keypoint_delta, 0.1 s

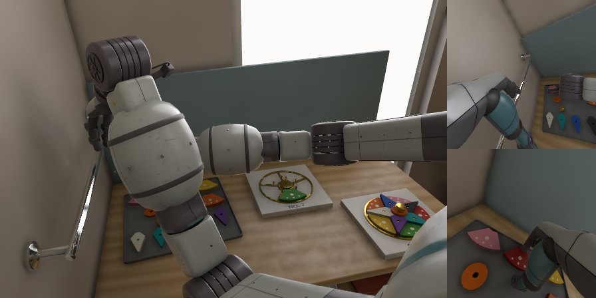R -215 688 916, 0 100 2, -19 -2 98, 41, tips 21 16 153, 21 100 155, 8 54 93. L -256 362 641, 0 100 0, 74 0 -67, 119, tips 21 14 152, 30 -130 154, 6 -130 154. Base. Camera 723, -3 50 87, 100 5 0

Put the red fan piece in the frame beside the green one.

R498500509498501504501501495t500500500i500500500m500500499 Lt500500500i500500500m500500500 B500500500
